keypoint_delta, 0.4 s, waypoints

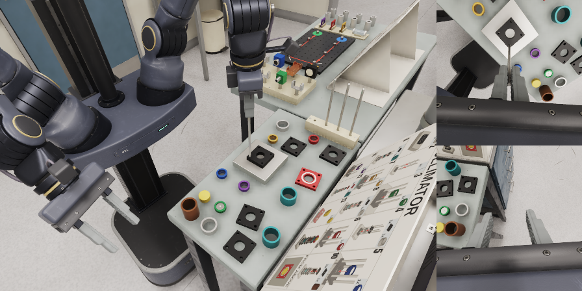R -214 453 242, 57 77 -30, -46 0 -89, 48. L 31 433 524, 0 100 0, 3 0 -100, 5. Base. Camera 630, -7 72 69, 100 9 0

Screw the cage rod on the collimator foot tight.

R500500500 L499500501476499493526499506 B500500500
